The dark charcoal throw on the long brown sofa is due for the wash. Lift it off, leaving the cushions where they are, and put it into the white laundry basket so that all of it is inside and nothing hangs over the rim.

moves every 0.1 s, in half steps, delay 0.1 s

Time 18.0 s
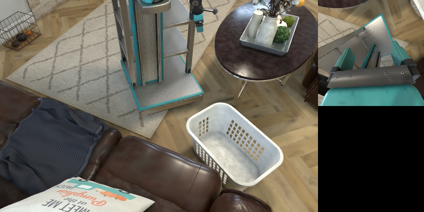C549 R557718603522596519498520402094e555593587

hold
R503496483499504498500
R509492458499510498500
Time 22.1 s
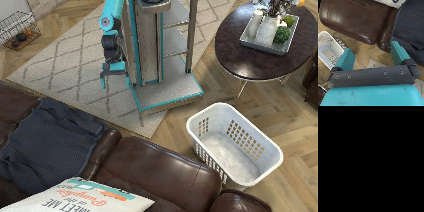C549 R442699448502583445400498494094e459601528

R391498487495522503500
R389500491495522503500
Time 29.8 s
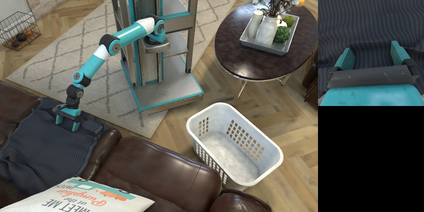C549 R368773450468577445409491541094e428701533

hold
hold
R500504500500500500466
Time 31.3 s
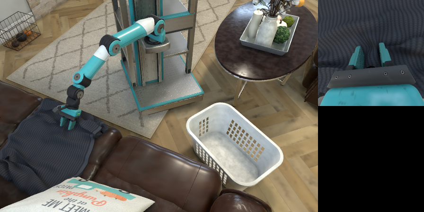C549 R368773450467576444409491541031e428702533

R501508502502500499490
R503508501500500500490
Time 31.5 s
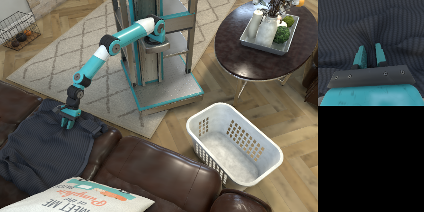C549 R368773450467577445409491541024e428702533

R503508501500500500490
R503508501502500499491
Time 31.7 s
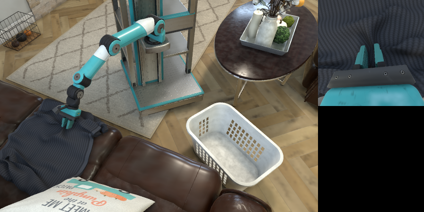C549 R367773451467576444409491541018e428701533

R503508501502500499491
R504508499501500497492
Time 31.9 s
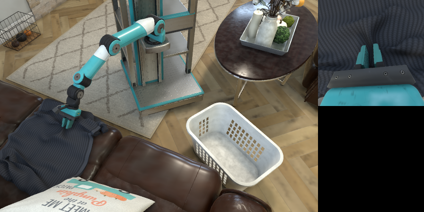C549 R367773451466576445410490542015e428702533

R504508499501498497493
R504508499499498498494
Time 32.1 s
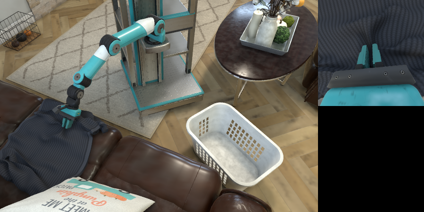C549 R367773451467577445410491542012e428702533

R504508499499500498494
R504510499502500499495
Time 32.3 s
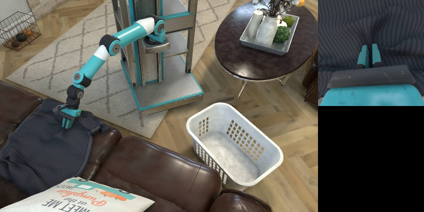C549 R367773451467576445410491542010e428701533

R503510498502498499495
R504508499499498498495
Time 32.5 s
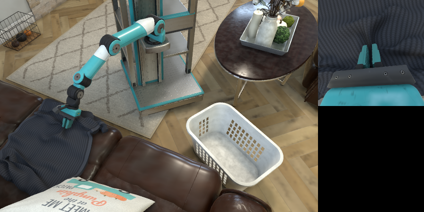C549 R367773451466577445410490542010e429702533

hold
hold
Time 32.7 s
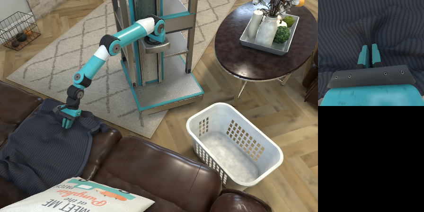C549 R367773451466576445410490541010e429701533

hold
hold
R512484500501498497500
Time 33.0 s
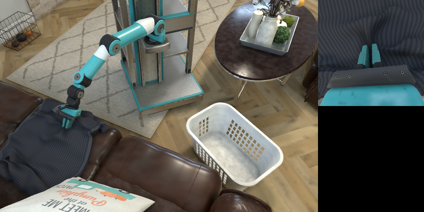C549 R367773451466576445410490541010e429701533

R522456497502496499500
R528422496500494500500
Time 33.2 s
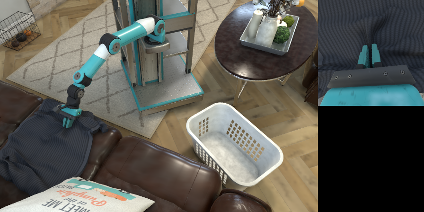C549 R370769450467577444409490540009e430696533

R531406499500494500500
R535394499501494502500
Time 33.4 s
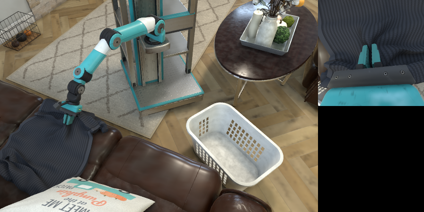C549 R372762450468576444408490539009e431692533

R535398499503494501500
R537394498502494499500
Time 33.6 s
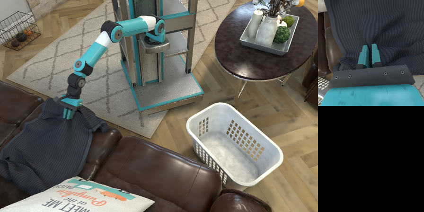C549 R377747450469576444407489536009e435678536

R538394499500494500500
R542392499501494502500
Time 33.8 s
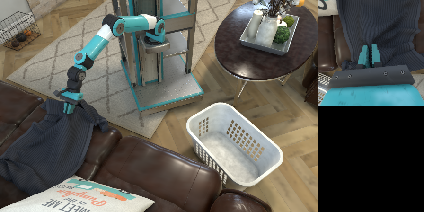C549 R381736450470576443407489534009e439670538

R542400499503494501500
R548396500501492502500
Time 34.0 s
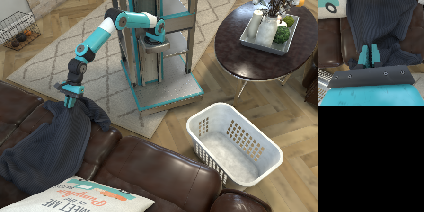C549 R386725450471577443406488532009e443664540

R550398503501492502500
R552404502501492502500
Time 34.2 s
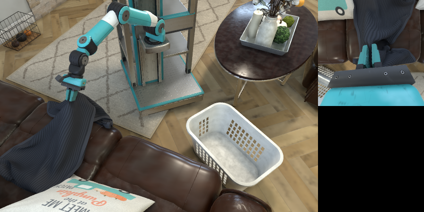C549 R391714450472577442405487530009e447658543

R557404503501492502500
R561408506503492501500
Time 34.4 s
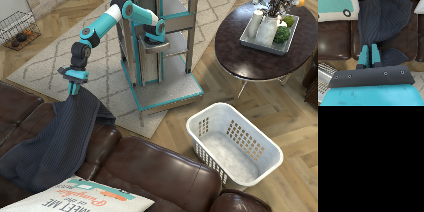C549 R397703450473576442405487527009e451652545

R565410505503492501500
R569416507503490501500
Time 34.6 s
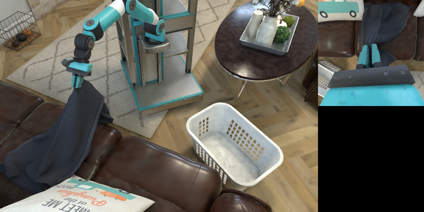C549 R403696451474577442404486525009e453650547

R576416510503488501500
R583422510503482501500
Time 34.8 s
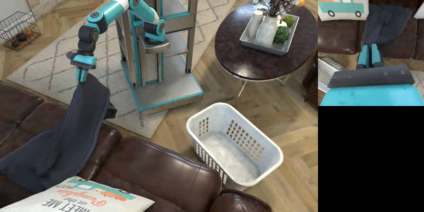C549 R413684452477577441403486520009e460644551

R586432511504478499500
R593440514506478498500
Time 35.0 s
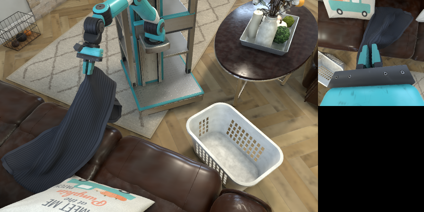C549 R422677453481578440402486512009e463641554

R599444516506478498500
R603456519504478499500
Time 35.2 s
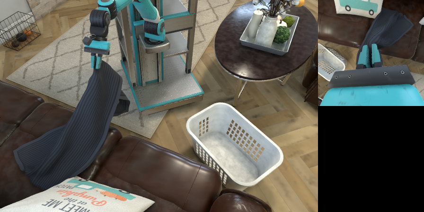C549 R433671454486580441401486504009e468638556

R603464519504478499500
R607472521506478498500
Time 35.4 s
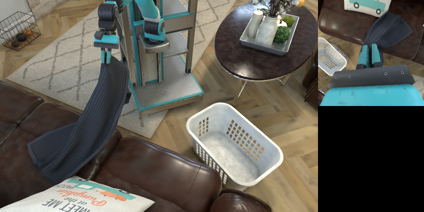C549 R445667456491580441401486496009e472636560

R611478523504478499500
R610484521504478499500
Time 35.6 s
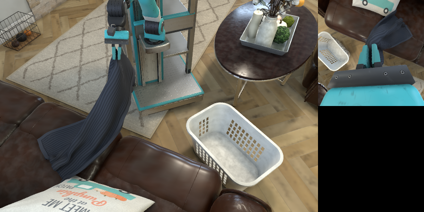C549 R457665459496581442402486488009e476633563

R610486521506478498500
R608486523506480498500
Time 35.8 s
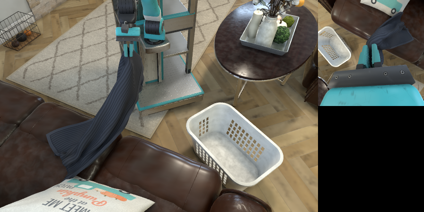C549 R469663461501582443403487480009e479632565

R611488523504480499500
R612490522504478499500
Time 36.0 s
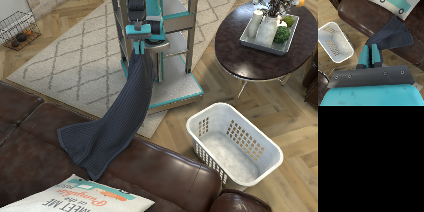C549 R481662463505583445405487473009e482631568

R612494525504478499500
R608494523502478499500
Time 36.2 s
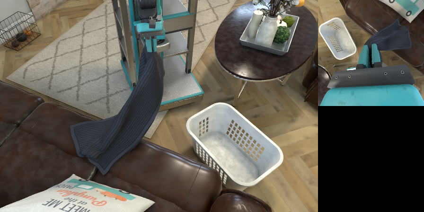C549 R493662465509584447407488465009e485630569

R612494522502478499500
R612496522501478497500
